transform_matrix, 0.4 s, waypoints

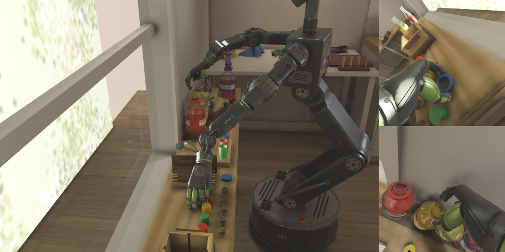R 501 254 213, -4 9 -100, 94 34 -1, 65, tips 15 6 124, 24 86 125, 6 87 126, -10 41 60, -22 40 55. L 206 859 16, 0 1 -100, 18 -98 -1, 53, tips 15 -12 124, 24 -83 126, 6 -79 126, -10 -40 66, -21 -39 59. Base. Camera -291 1777 825, 44 -79 -44, -88 -47 -4
right matrix: -0.338 0.940 -0.039 0.501 0.936 0.340 0.087 0.254 0.095 -0.007 -0.995 0.213; gripper: 0.065; thumb: 0.015 0.006 0.124; index: 0.024 0.086 0.125; middle: 0.006 0.087 0.126; ring: -0.010 0.041 0.060; little: -0.022 0.040 0.055
left matrix: 0.984 0.177 0.005 0.206 0.177 -0.984 0.009 0.859 0.006 -0.008 -1.000 0.016; gripper: 0.053; thumb: 0.015 -0.012 0.124; index: 0.024 -0.083 0.126; middle: 0.006 -0.079 0.126; ring: -0.010 -0.040 0.066; little: -0.021 -0.039 0.059
base: 0.000 0.000 0.000

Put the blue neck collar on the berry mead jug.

right matrix: -0.308 0.951 -0.034 0.502 0.948 0.310 0.071 0.195 0.078 -0.010 -0.997 0.278; thumb: 0.015 0.007 0.124; index: 0.024 0.087 0.125; middle: 0.006 0.087 0.125; ring: -0.010 0.041 0.064; little: -0.022 0.040 0.058
left matrix: 0.984 0.177 0.005 0.207 0.177 -0.984 0.008 0.859 0.006 -0.007 -1.000 0.016; gripper: 0.049; index: 0.024 -0.074 0.126; middle: 0.006 -0.078 0.125
